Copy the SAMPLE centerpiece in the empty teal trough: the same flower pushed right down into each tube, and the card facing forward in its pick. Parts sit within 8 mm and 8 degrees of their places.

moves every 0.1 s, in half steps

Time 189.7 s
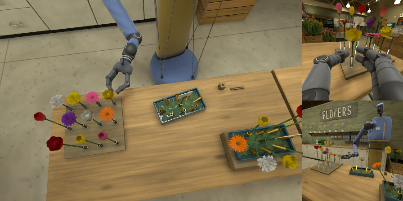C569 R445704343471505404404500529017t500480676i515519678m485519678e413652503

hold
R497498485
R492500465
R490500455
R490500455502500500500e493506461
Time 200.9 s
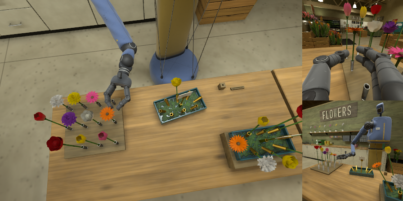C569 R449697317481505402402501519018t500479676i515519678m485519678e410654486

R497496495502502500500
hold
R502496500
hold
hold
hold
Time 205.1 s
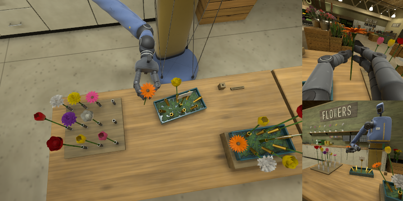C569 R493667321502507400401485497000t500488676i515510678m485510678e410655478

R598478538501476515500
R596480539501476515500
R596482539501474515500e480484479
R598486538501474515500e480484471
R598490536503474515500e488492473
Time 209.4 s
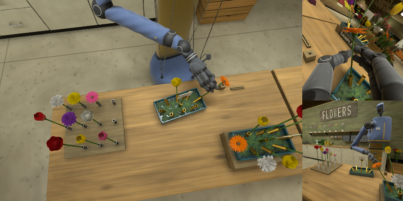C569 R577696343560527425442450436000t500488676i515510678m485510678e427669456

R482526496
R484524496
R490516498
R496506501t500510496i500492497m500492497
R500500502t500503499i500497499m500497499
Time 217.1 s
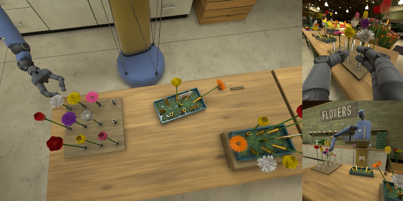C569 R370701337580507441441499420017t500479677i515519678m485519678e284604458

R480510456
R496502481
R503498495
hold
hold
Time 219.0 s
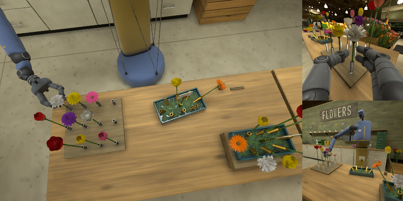C569 R374703325580506441441501420017t500479677i515519678m485519678e287612454

R524498487
R509496498500500500500
hold
Rt500505500i500495500m500495500
Rt500506500i500494500m500494500
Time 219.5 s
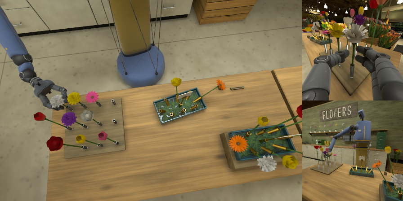C569 R377703323580506441441501420017t500479677i515519678m485519678e289614453

Rt500506500i500494500m500494500
Rt500506500i500494500m500494500
Rt500506500i500494500m500494500
Rt500503500i500494500m500499500
Rt500505497i500496497m500495497
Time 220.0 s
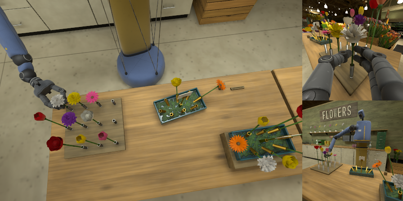C569 R377703323580506441441501420002t500487678i515511680m485512679e288614453

Rt500510495i500492496m500491496
R501492502t500514493i500490495m500488495
R501472502
R501452502i500489496
R501438504
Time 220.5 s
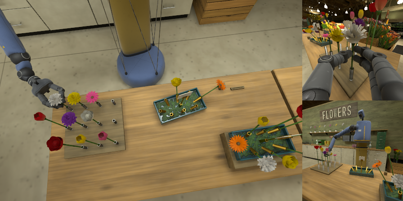C569 R377698323580506441440501420000t500488676i515510678m485511678e287609452

R501434504e482448490
R501438502e485450486
R502450500
R501472502
hold
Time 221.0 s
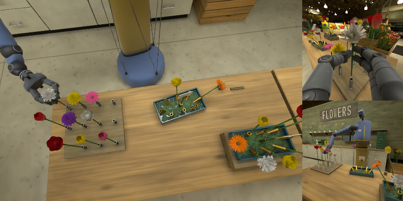C569 R377685323580507441440501420000t500488676i515510678m485511678e282596450

hold
R501496502
R504494507
R517486533498502500500
R533480561496504499500
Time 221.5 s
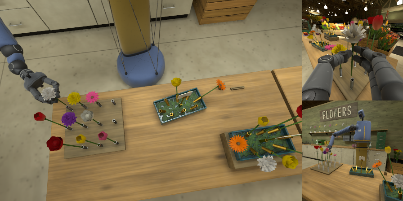C569 R378684325580506440440501420000t500488676i515510678m485511678e282594450

R549476581494508499500
R559476588492508498500e492490527
R574482579490508500500
R588492562490510500500
R597500543490510498500
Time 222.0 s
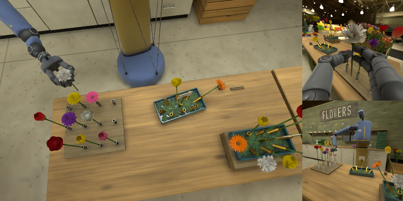C569 R396679346574502433433496426000t500488676i515510678m485511678e281595459

R606502531490508498500
R608506521492508498500e540606538
R609508517492510498500e550610532
R612510514490510500500
R610512514490510500500
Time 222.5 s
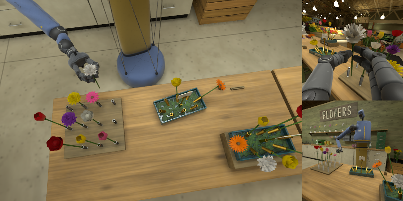C569 R422681351568495427427491433000t500488676i515510678m485511678e294627470

R610512512492510500500
R610512512492510500500
R610512512490510500500e590604519
R610512514490512500500e595598516
R610512514492512500500e600592520
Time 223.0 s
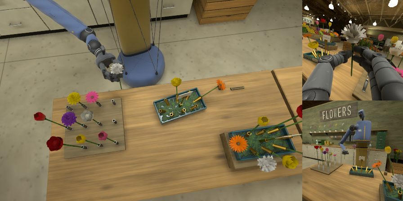C569 R452684353559486421420486442000t500488676i515510678m485511678e319659478

R611512516492510500500
R609510517490510500500
R609508517490510500500
R608510521492510500500e613562516
R605508525492510500500e611554516
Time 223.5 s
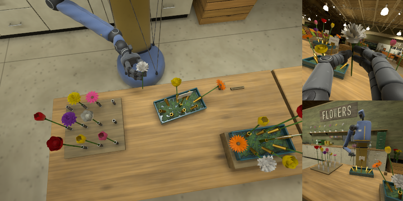C569 R486688358549478416413481454000t500488676i515510678m485511678e352681484

R606508529490510500500e615548519
R603508533492510500500e612540520
R604508537494510499500e612532520
R604508537492510498500
R607508535492508500500
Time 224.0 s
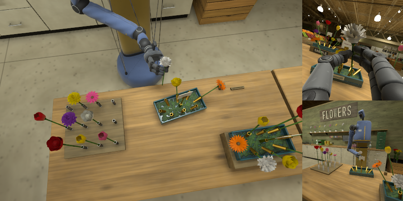C569 R512690365541471414409479464000t500488676i515510678m485511678e385692490

R606506529494508501500
R605506517494508501500e617514501
R606510504494506501500e616510488
R595510481e604504475
R581508470500500500500e587500469
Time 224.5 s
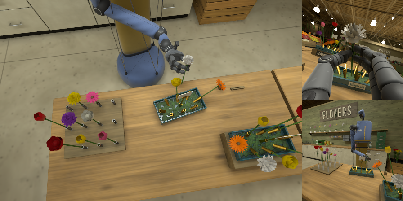C569 R543693368534464413407476473000t500488676i515510678m485511678e417695489

R553504476e555500474
R523502489e522502487
R507498497e505502495
Re501500496
hold
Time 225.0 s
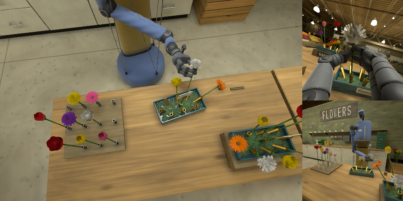C569 R550694364534464413407477473000t500488676i515510678m485511678e424695486

hold
hold
hold
R500500500
hold
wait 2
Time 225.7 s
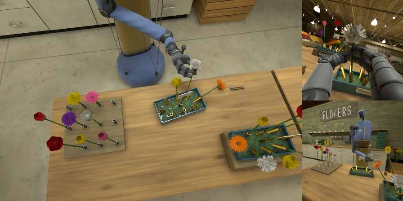C569 R550694364535465413407476473000t500488676i515510678m485511678e424695485

R504498493500502500500
R506496485
R506496483
R505498487500500498500
R504498491
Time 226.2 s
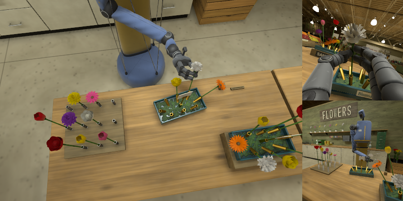C569 R551694360533464413406477473000t500488676i515510678m485511678e427695483

R503498495
R501502496
R499506498
R499508498
R501508496i500489495
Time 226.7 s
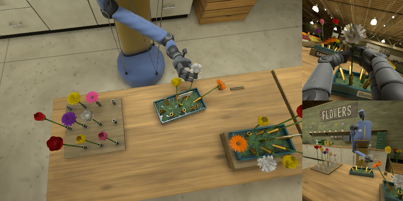C569 R551696358533465413406477473000t500488676i515510678m485511678e427695483

R500504498
hold
hold
hold
R501510496
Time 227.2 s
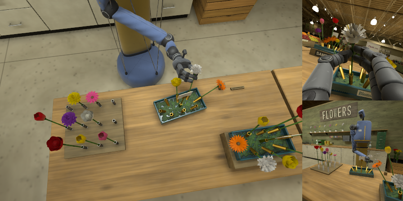C569 R551697357533465413406478473000t500488676i515510678m485511678e428695482

R498524489
R497528487e508500483
R497528487
R497528485
R499526487
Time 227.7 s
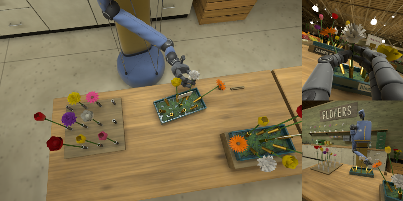C569 R550704353533464413406478473000t500488676i515510678m485510678e430695479

R499518494
R500508498t500510496i500492496m500492497
Rt500503499i500497499m500497499
Rt500499500i500501500m500501500
R500498502t500498500i500502500m500502500
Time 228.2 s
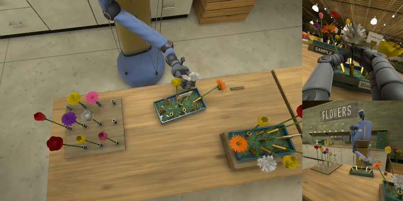C569 R550707352533464413406478473002t500487677i515511678m485511678e431694479

Rt500497500i500503500m500503500
Rt500496500i500504500m500504500
Rt500493500i500507500m500506500
Rt500495500
hold
